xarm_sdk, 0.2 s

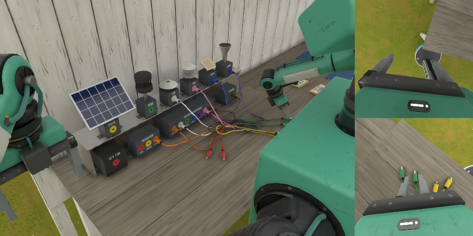R 408 -654 80, -35 -37 -86, -74 68 1, 24. L 413 388 453, 0 1 -100, 0 -100 -1, 110. Base. Camera 18 453 814, 58 -58 -57, -73 -68 -5
right.set_servo_cartesian([407.7, -654.4, 80.2, 179.3, -30.7, -132.3])
right.set_gripper_position(189)
left.set_servo_cartesian([413.1, 388.2, 453.2, -179.7, -0.2, 0.0])
left.set_gripper_position(850)
base.move(0.0, 0.0, 0.0)

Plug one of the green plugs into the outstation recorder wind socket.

right.set_servo_cartesian([404.1, -657.6, 64.8, 179.5, -30.1, -133.8])
left.set_servo_cartesian([412.8, 388.3, 453.3, -179.7, -0.3, 0.1])
base.move(0.1, 0.0, 0.0)
